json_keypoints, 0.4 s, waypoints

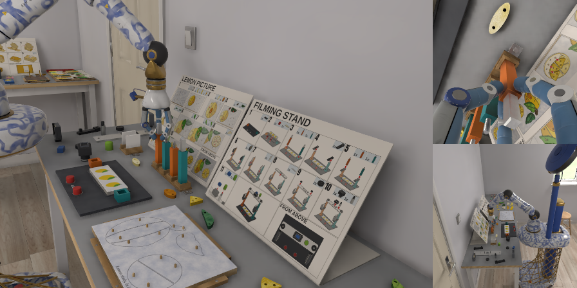R 519 -189 114, 0 -1 -100, 100 1 0, 18, tips 0 -11 147, 18 11 147, -17 9 147. Base. Camera 86 -1207 476, 51 79 -33, 85 -53 4
{"arm": {"points": [519.1, -187.6, 234.0, 500.5, -189.0, 113.9, 538.5, -188.7, 114.0], "thumb": [0.0, -10.6, 146.8], "index": [18.1, 10.5, 146.9], "middle": [-17.0, 9.4, 146.6]}, "base": [0.0, 0.0, 0.000]}

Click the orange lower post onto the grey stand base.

{"arm": {"points": [519.2, -187.6, 233.9, 509.6, -188.9, 113.9, 529.6, -188.8, 114.0], "thumb": [0.0, 5.4, 137.0], "index": [-3.9, -2.4, 134.3], "middle": [4.4, -2.3, 133.9]}, "base": [0.0, 0.2, 0.000]}
